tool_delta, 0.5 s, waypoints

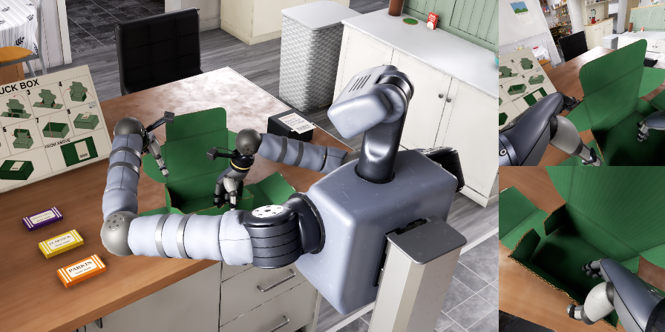R 4 1145 1428, 8 87 -48, -48 46 75, 77, tips 19 13 125, 22 106 124, 4 103 125, -12 104 122, -28 103 103. L -186 1010 1458, 40 91 13, 30 0 -95, 96, tips 15 12 123, 21 -101 126, 4 -106 126, -13 -107 121, -28 -103 103. Base. Camera 2129, 3 57 82, 100 -6 0

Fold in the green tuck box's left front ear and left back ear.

R497504510505501500503t500500500i500500500m500507499r499507498l500502500 L511544495499500500500t500500499i500496498m500500500r500500500l500499500 B500500500
